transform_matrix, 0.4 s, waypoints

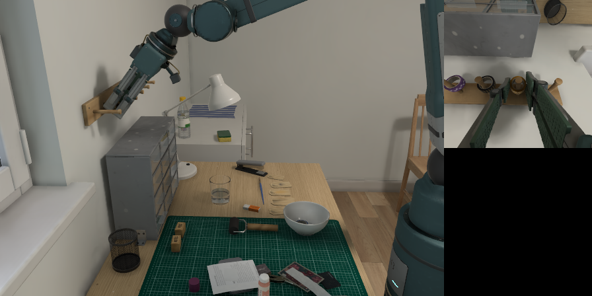R 979 -81 1189, 64 0 -77, 0 100 0, 39. Camera 598 989 1474, 7 -93 -36, -100 -7 -1
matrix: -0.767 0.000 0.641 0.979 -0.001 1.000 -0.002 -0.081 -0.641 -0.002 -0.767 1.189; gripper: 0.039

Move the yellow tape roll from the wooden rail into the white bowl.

matrix: -0.767 0.001 0.642 0.957 -0.001 1.000 -0.002 -0.081 -0.642 -0.002 -0.767 1.199; gripper: 0.031
